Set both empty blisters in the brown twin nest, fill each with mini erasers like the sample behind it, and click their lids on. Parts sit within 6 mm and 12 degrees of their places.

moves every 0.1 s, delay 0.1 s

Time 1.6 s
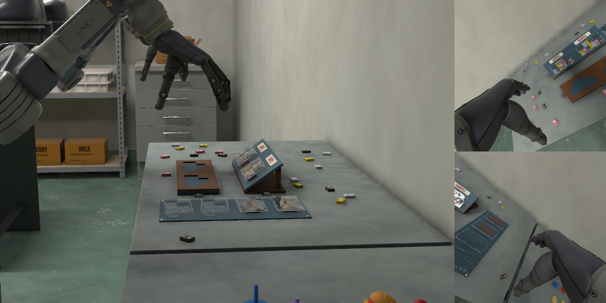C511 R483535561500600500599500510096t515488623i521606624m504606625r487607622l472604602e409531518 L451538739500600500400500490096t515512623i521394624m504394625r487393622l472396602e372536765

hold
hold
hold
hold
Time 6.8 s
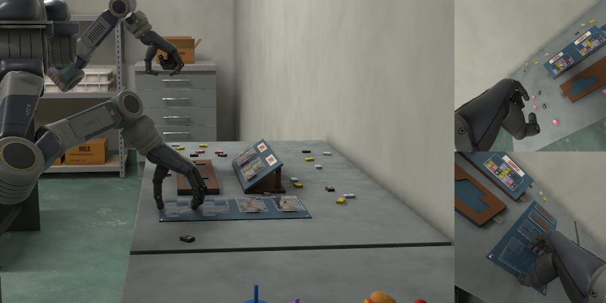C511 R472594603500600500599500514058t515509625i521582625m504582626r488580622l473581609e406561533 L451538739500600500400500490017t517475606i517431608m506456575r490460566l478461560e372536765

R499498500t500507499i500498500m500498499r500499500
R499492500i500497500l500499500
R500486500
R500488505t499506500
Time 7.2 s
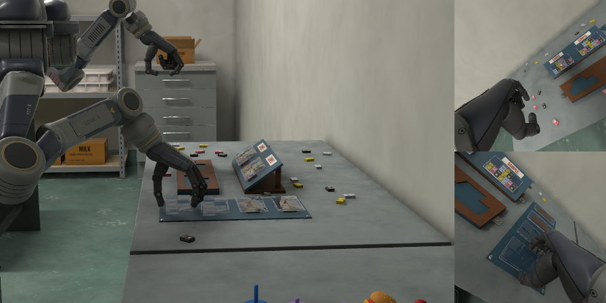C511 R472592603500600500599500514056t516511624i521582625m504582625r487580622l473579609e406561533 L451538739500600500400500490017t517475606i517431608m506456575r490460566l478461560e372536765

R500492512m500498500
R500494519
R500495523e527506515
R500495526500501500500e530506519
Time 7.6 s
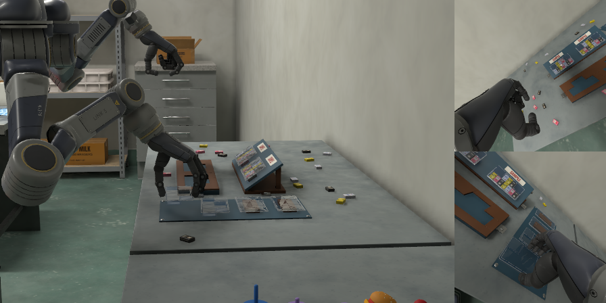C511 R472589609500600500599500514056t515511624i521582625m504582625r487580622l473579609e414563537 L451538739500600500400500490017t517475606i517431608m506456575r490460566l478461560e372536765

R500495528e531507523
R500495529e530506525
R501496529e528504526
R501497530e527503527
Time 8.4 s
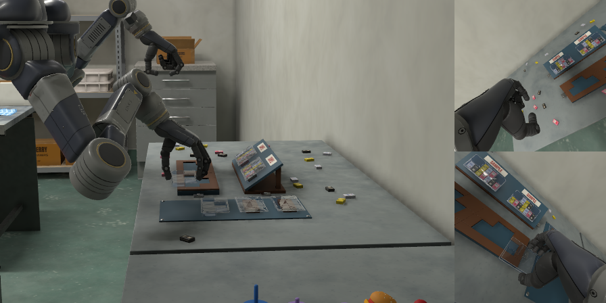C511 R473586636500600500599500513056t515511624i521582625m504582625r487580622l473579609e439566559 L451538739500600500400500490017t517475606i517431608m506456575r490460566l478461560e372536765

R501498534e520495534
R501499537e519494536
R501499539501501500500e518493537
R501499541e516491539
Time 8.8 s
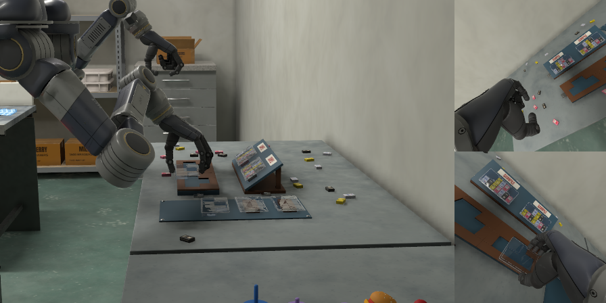C511 R474585653500600500599500512056t515511624i521582625m504582625r487580622l473579609e448564574 L451538739500600500400500490017t517475606i517431608m506456575r490460566l478461560e372536765

R501500543e513490541
R501501546500501499500e510489543
R501501548e507487545
R501502549e503487545
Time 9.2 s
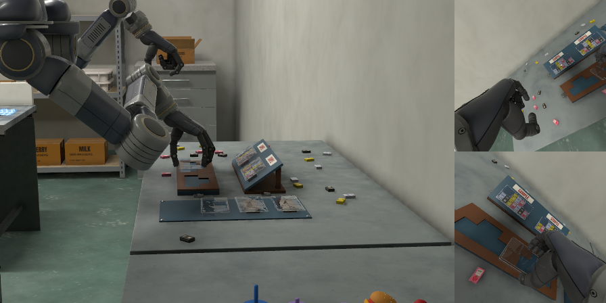C511 R474586673500600499599500511056t515511624i521582625m504582625r487580622l473579609e454559593 L451538739500600500400500490017t517475606i517431608m506456575r490460566l478461560e372536765

R501503549501501500500e500487544
R501504543e497487538
R501505535e495489531
R500504524
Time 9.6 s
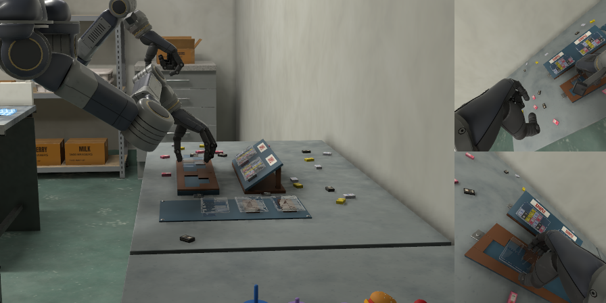C511 R475588694499600499600501509056t515511624i521582625m504582625r487580622l473579609e454553613 L451538740500600500400500490017t517475606i517431608m506456575r490460566l478461560e372536765

R500503515
R500501507
hold
hold
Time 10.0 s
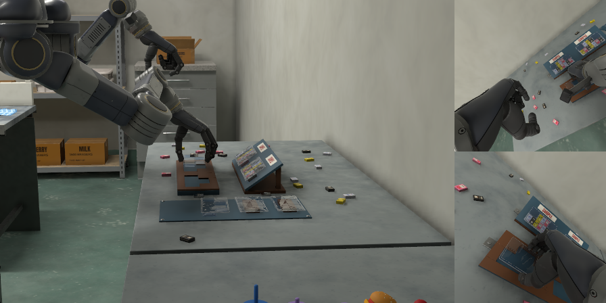C511 R475589700500600500600500509056t515511624i521582625m504582625r487580622l473579609e452551620 L451538739500600500400500490017t517475606i517431608m506456575r490460566l478461560e372536765

hold
hold
hold
R500501498495499499500t499507500
R500503498491498499500i500497500
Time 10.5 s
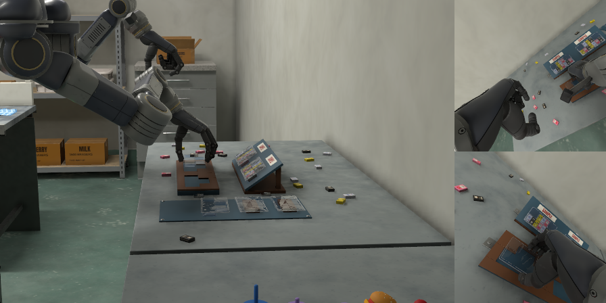C511 R475589700500600500600500509056t515511624i521582625m504582625r487580622l473579609e452551619 L451538739500600500400500490017t517475606i517431608m506456575r490460566l478461560e372536765

R499504499493499500500
R499503500498499500500
R499502501
R499501502501500500500
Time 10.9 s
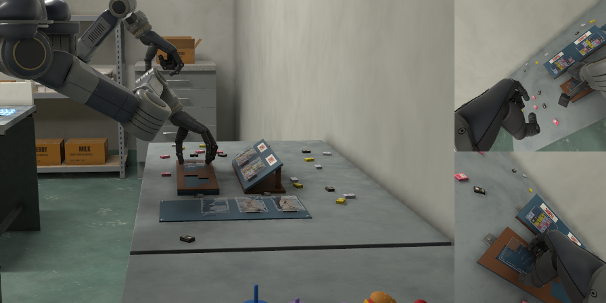C511 R475591699501600491599501512056t515511625i521582625m504582625r487580622l473579609e452550622 L451538740500600500400500490017t517475606i517431608m506456575r490460566l478461560e372536765

R499501501503500500500
R499501499504500500500t499506500i500498500
Rt500502500i500499500m500499500r500499500
R499500499501500500500t500499500i500501500m500501500r500501500l500501500
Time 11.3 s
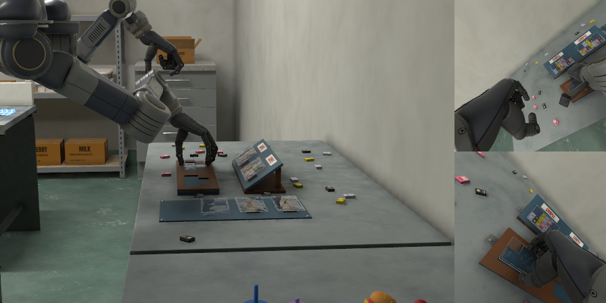C511 R475592700500600494599500512056t515511625i521582625m504582625r487580622l473579609e452551621 L451538739500600500400500490017t517475606i517431608m506456575r490460566l478461560e372536765

Rt500498500i500502500m500502500r500503500l500503500
Rt500497500i500504500m500504500r500504500l500504500
Rt500496500i500505500m500505500r500505500l500505500
Rr500503500l500503500
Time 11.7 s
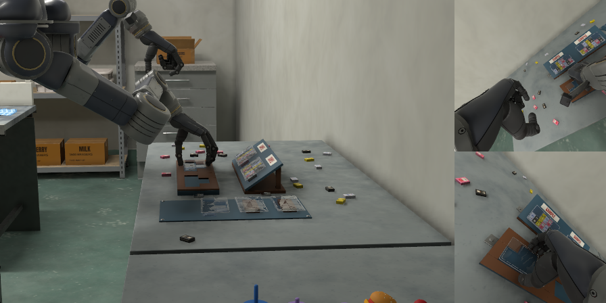C511 R475592700500600495599500512060t515509625i521584625m504584625r487583622l473581609e452551621 L451538739500600500400500490017t517475606i517431608m506456575r490460566l478461560e372536765

Ri500503500m500502500
R499498499
R499493499
R500488497r500503500l500505500 L500499500
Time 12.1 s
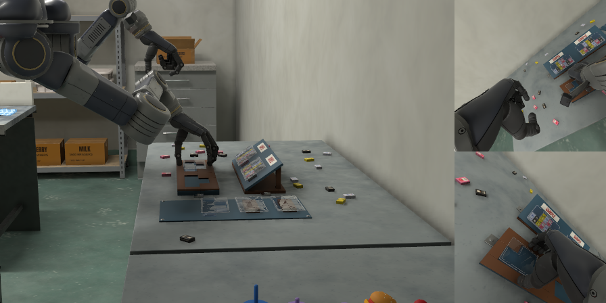C511 R475592700500600495599500512067t515505625i521588625m504587625r487585622l473585609e452551621 L451538739500600500400500490017t517475606i517431608m506456575r490460566l478461560e372536765

R501488489i500499500 L503499503500499500500
R503490478t500501500 L506500507500497500500
R505492467501501500500l500501500e510505472 L510506511500496500500
R506492458 L512513514501495500500
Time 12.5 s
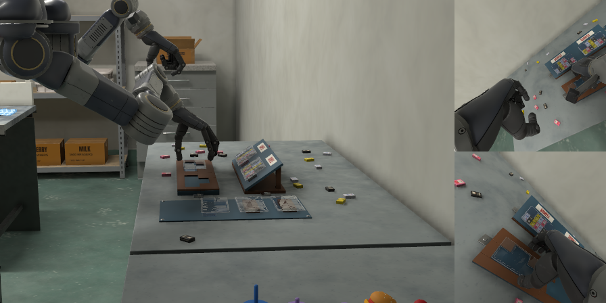C511 R476587696500600495599500512067t515505625i521588625m504587625r487588622l472590609e453551617 L452538741500600500401500488017t517475606i517431608m506456575r490460566l478461560e373536765

R507493452 L513518515501494500500
R507494449 L513521515500493499500
R507496449500501500500e498510455 L512524515500493499500
R507497450501501500500e496508455 L511525515501493500500
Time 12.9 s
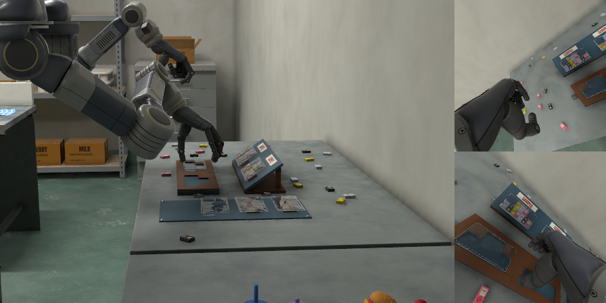C511 R479584675501600496599500511066t515506625i521587625m504587625r487588622l472590609e456556599 L459546748500600500402500479017t517475606i517431608m506456575r490460566l478461560e374541764

R507497451 L510525514501493500500
R507498452500501501500 L510526512500493499500e498512494
R507499454 L510526512500493499500e499513493
R507499455500501500500 L510526512501493500500e503514493
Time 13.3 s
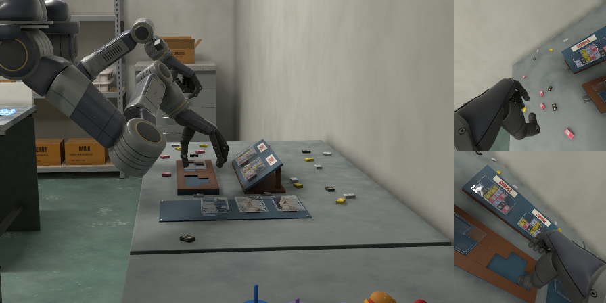C511 R483583654500600498600500509066t515506625i521587625m504587625r487588622l472590609e452560579 L464558755500600499405500469017t517475606i517431608m506456575r490460566l478461560e373547761

R507500455 L510527511501493500500e503513493
R506501455 L509527511500493499500e502512493
R506501456501501500500 L508527511500493499500e502513492
R506502456 L508528510501493500500e503512492
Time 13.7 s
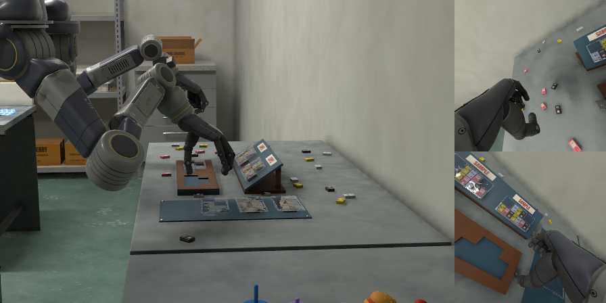C511 R487583634500600498600500508066t515506625i521587625m504587625r487588622l472590609e443563562 L469570761500600500409500459017t517475606i517431608m506456575r490460566l478461560e374553757

R506503456 L508529509501493500500e504512492
R507503456 L507528508500494500500e504512492
R506504461501501500500 L506525507500494500500e503511493
R504505467 L504521505501495499500e503509493
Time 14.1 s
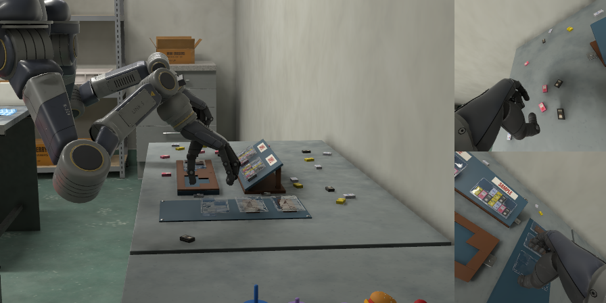C511 R490584614500600499600500508066t515506625i521587625m504587625r487588622l472590609e430565549 L472583765500600500414499450017t517475606i517431608m506456575r490460566l478461560e375558754

R503505475 L502515503501496499500
R502503483 L501509502
R501502492 L500504501500499500500
L500501500
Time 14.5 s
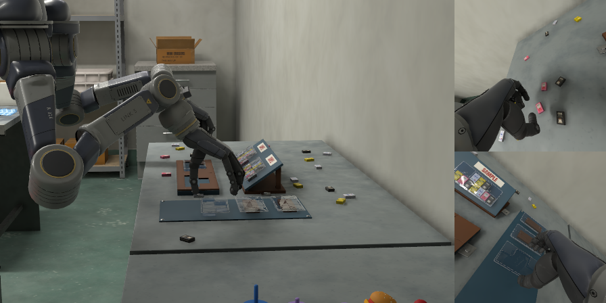C511 R492586603500600500600500507066t515506625i521587625m504587625r487588622l472590609e421566544 L474591767500600500417500445017t517475606i517431608m506456575r490460566l478461560e376561751

hold
R499499499
R499500499
R499507502500501500500
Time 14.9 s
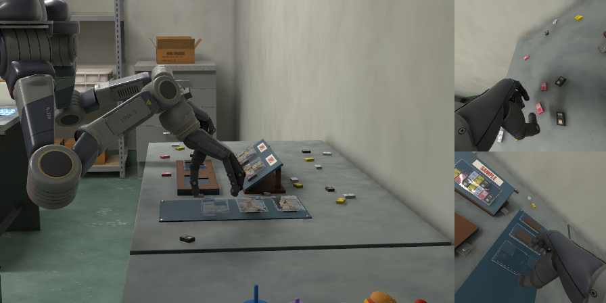C511 R492587603500600500600500507066t515506625i521587625m504587625r487588622l472590609e421566543 L474591767500600500417500444017t517475606i517431608m506456575r490460566l478461560e376562751

R499515505
R498516505
R499513502
R499509500
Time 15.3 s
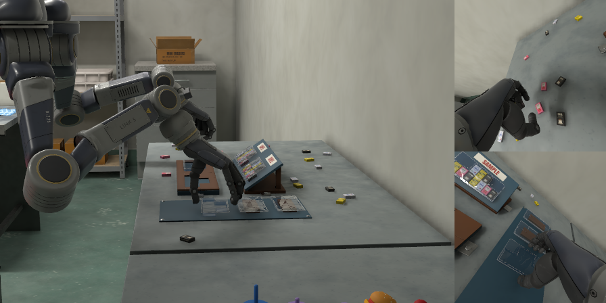C511 R492593605500600500600500506066t515506625i521587625m504587625r487588622l472590609e419569545 L474591767500600500417500444017t517475606i517431608m506456575r490460566l478461560e376562751

R499505499t500503500i500496500m500496500r500496500l500497500
R499503499t500504500i500495500m500495500l500496500
Rm500495500r500495500l500497500e502497498
Rt500503500i500495500m500495500r500495500l500501499
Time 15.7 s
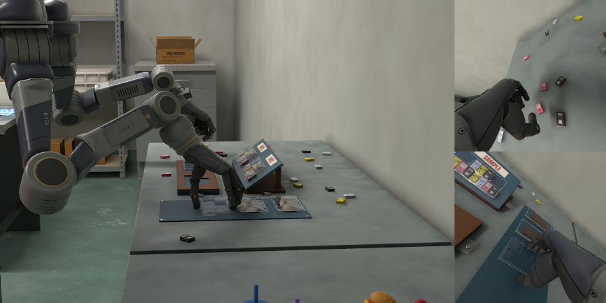C511 R492595604500600500600500506060t515509625i521584625m504584625r487585622l473584611e417570546 L474591767500600500417500444017t517475606i517431608m506456575r490460566l478461560e376562751

Rt500504500m500496500r500495500
Rt501500500i501500500m500499500r500495500l499502498
Rt501505500i500499500r500496500l499497498
Rt500506500r500499500
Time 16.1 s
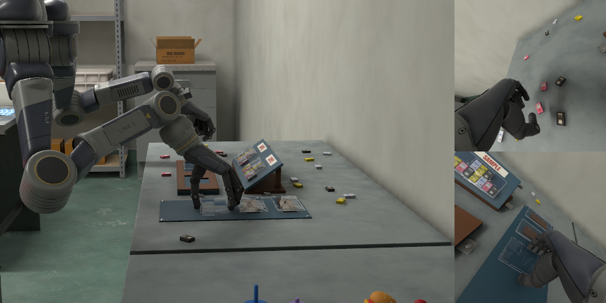C511 R492595604500600500600500506058t515509625i521582626m504582625r487580622l473583611e418569545 L474591767500600500417500444017t517475606i517431608m506456575r490460566l478461560e376562751

R499498500i500497500m500499500r500499499l499496499
R499492500m500498500
R499485501i500496500
R498485507l500499500
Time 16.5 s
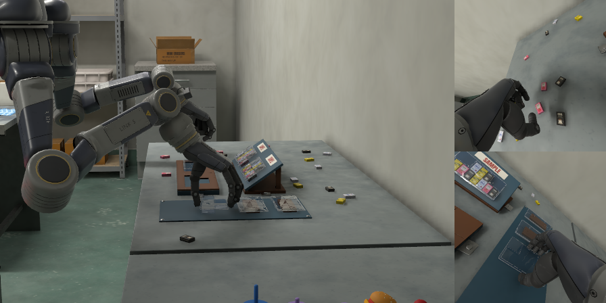C511 R492593605500600500600500506056t515510625i521581626m504581625r487580621l472579609e418569545 L474591767500600500417500444017t517475606i517431608m506456575r490460566l478461560e376562751

R496488516
R493490526
R492491533e527497516
R490493539500499500500e530496520
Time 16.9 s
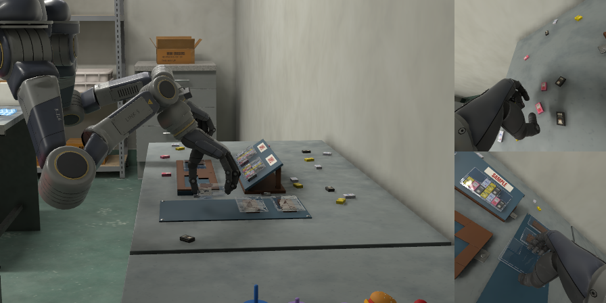C511 R490587614500600500600500506056t515510625i521581626m504581625r487580621l472578609e425568548 L474591767500600500417500444017t517475606i517431608m506456575r490460566l478461560e376562751

R490494542e530497525
R489497543500499500500e528497529
R489499542e525497531
R489500543501499500500e523497533
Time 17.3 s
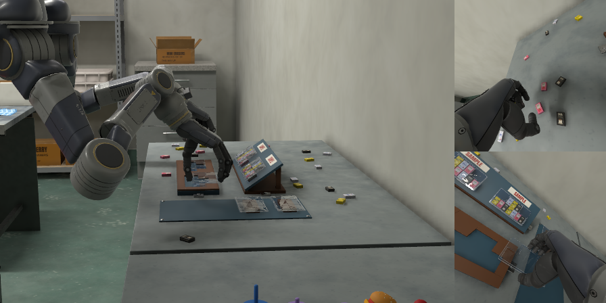C511 R485586632500600500600500508056t515510625i521581626m504581625r487580621l472578609e438566559 L474591767500600500417500444017t517475606i517431608m506456575r490460566l478461560e376562751

R489502543e520497534
R490505539500499500500e515497532
R491506533e511497528
R494506525
